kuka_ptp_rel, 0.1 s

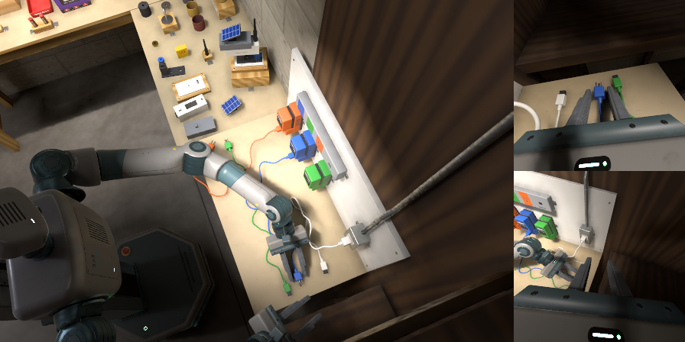R joints 95 75 -67 125 -104 73 40, 615 -377 316, 75 16 -64, 21 -98 0, 39. L joints 65 -1 -68 67 -94 57 -37, 648 -273 20, -3 -75 -66, -100 4 0, 39. Torso joints 691. Base. Camera 522 -335 1278, 10 34 -93, 93 -37 -3

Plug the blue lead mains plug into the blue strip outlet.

L: PTP_REL {A1 0.04, A2 -0.04, A3 0.02, A4 -0.07, A5 0.05, A6 0.05, A7 0.00}
L: GRIP(0.0)
